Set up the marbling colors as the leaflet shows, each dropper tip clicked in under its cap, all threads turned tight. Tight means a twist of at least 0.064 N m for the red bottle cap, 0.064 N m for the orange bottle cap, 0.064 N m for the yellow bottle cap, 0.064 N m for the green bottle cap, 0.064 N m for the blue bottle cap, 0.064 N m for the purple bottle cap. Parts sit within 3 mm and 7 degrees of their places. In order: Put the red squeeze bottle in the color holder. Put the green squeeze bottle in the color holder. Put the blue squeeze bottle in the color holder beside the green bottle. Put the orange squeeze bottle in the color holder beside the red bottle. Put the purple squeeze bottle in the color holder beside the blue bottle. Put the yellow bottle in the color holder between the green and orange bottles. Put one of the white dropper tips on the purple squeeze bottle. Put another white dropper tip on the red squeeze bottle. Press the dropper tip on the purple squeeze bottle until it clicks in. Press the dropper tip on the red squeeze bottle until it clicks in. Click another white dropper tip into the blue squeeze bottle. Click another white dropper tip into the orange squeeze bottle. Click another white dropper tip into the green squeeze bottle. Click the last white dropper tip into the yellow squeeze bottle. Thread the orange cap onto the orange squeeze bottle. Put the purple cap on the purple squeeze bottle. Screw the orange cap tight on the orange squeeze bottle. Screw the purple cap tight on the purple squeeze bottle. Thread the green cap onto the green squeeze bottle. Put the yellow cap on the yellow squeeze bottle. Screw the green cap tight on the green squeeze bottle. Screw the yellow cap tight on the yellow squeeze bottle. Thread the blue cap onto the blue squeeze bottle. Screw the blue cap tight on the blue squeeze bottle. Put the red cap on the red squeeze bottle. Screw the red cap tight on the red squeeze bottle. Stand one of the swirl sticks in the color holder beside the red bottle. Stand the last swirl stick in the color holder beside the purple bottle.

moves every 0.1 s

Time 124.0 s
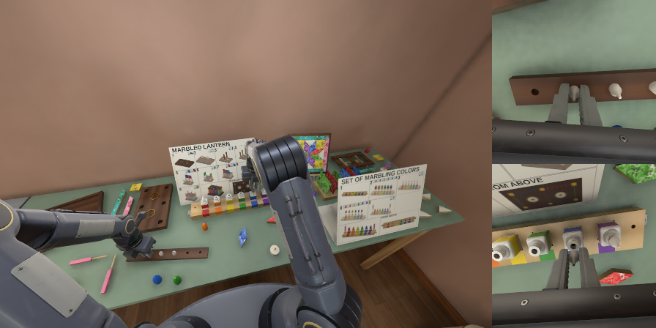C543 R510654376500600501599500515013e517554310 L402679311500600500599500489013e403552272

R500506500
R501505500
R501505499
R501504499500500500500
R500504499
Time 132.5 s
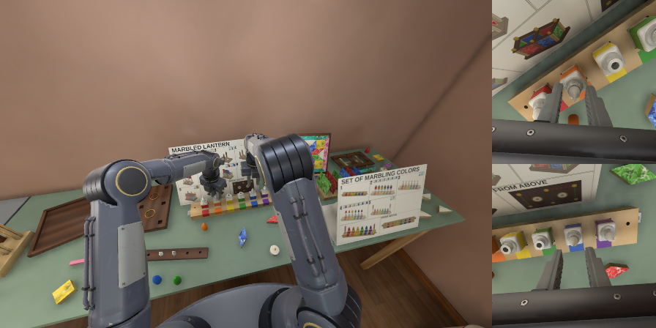C543 R509647376500600500599500515029e518551307 L465661367500600499588499453029e435565305

hold
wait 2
L499488498
L496475497
L488464493
R498500497 L478462490
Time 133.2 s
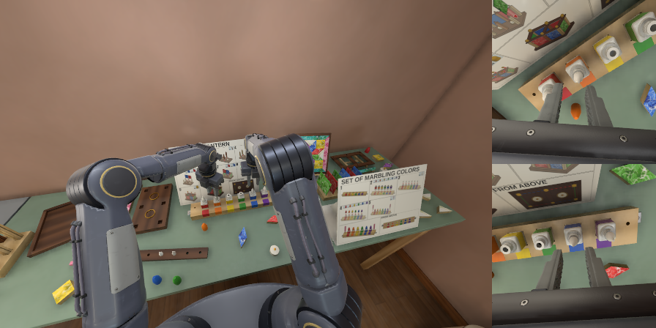C543 R509647376500600500599500515029e518551307 L463652366500600499588499453029e433561301

R490501490 L465468486500499500500
R479503481 L456476483500497501500
R467505471500498500500 L449489482500496501500
R459507464500495500500 L445498482500495500500
R454508460500492500500 L443504482499494500500
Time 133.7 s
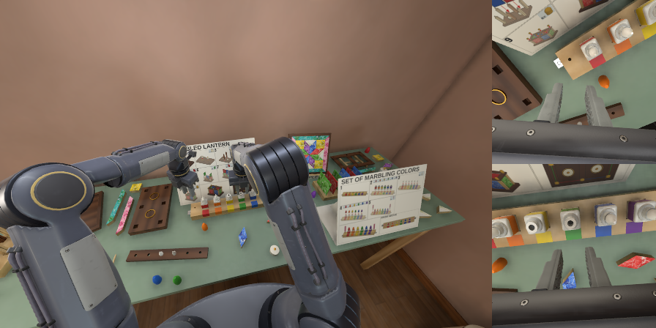C543 R494650363500600500598500519029e513549301 L436642358500600500591500459029e421553288

R451510458500489500500 L443505482499493500500
R451511458500485500500e478501480 L445506481500493500500
R451511458500482500500e477503481 L445505480500492500500
R451511459500480500500e479505483 L449503481500493500500
R451512459500478500500e480507485 L454502483500494501500
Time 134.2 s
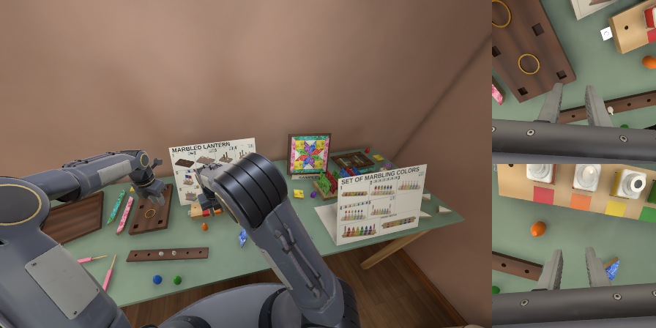C543 R468656342501600501588499548029e503550290 L408645348501600499596499471029e411551279

R451512460500477501500e479509487 L466501487500495501500
R450511459500476501500 L476500490500496501500
R450511460500476500500 L488499494
R451512460500477500500 L497499497500499500500
R453512462499478500500 L501499499
